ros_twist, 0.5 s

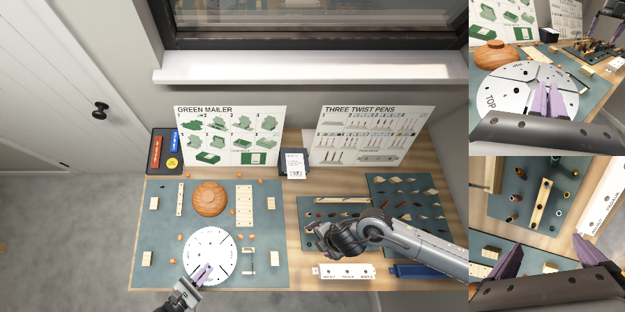R 219 -299 990, 0 0 -100, -86 -51 0, 94. L 124 94 943, 70 -64 -32, -67 -74 0, 9. Base. Head 0 69. Camera 216 0 1812, 36 0 -93, 0 -100 0

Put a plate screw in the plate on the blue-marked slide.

right_twist: {linear: {x: 0.000, y: 0.000, z: 0.000}, angular: {x: 0.00, y: 0.00, z: 0.00}}
right_gripper: {position: 0.094}
left_twist: {linear: {x: 0.000, y: 0.000, z: 0.000}, angular: {x: 0.00, y: 0.00, z: 0.00}}
left_gripper: {position: 0.020}
cmd_vel: {linear: {x: 0.000, y: 0.000}, angular: {z: 0.000}}
head: {pan: 0.00, tilt: 0.00}
